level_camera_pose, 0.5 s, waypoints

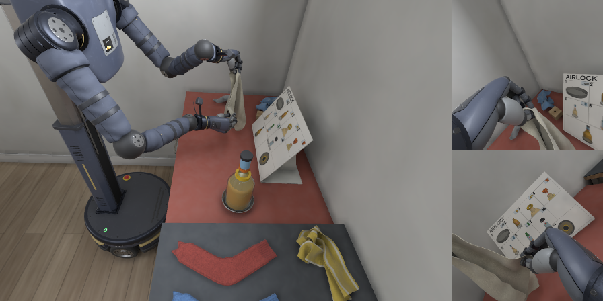R 84 627 904, 52 17 84, 84 3 -54, 0, tips 14 39 125, 21 51 126, 4 50 126, -12 47 122, -28 49 109. L 93 456 999, 44 87 20, -48 42 -77, 0, tips 18 -34 126, 20 -47 120, 6 -35 93, -12 -81 122, -27 -83 109. Base. Camera 1572, 6 69 72, 100 -8 0
R521657476552517584584503446000t500500500i500500500m500500500r500500500l500500500 L523614500544587520452542423000t500500500i500500500m500500500r500500500l500500500 B500500500

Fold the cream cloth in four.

R521654472535511593593504464000t503519493i499489496m500495497 L523615500546587515443542430000t499495499i500503498m501501498
